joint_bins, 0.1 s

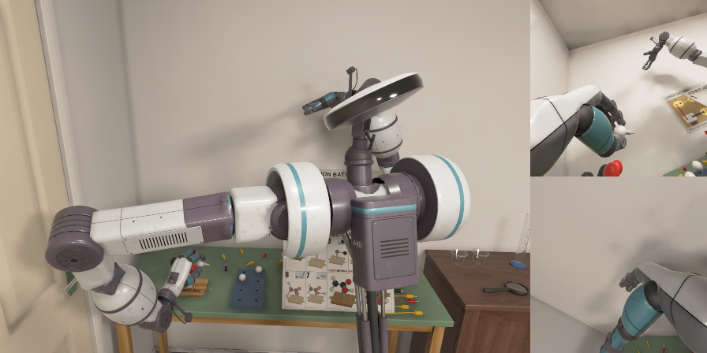R joints 80 25 -14 127 55 -100 105, 619 -55 710, 24 89 -38, 94 -31 -13, 119, tips 21 -14 152, 30 130 154, 6 130 155. L joints 15 90 -63 112 62 78 0, 430 407 186, 77 -56 -29, -29 9 -95, 15, tips 21 -40 153, 34 -77 154, 9 -75 154. Torso joints 521. Base. Camera -762 471 926, 92 -24 -32, -25 -97 1

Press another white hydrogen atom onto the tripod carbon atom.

128 128 128 128 128 128 128 255 128 128 128 128 128 128 128 128 128 127 127 127 125 137 133 136 2 128 128 128 128 128 128 128 128 128 128 128 128 128
